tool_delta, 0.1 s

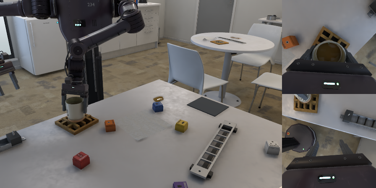R -592 473 1040, 31 94 -16, -44 0 -90, 70. L -299 560 1022, -5 96 -26, -98 0 19, 91. Base. Camera 640, 1 42 91, 100 -1 0

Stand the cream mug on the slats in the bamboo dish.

R500500500500500500500 L500500500500500500519 B500500500
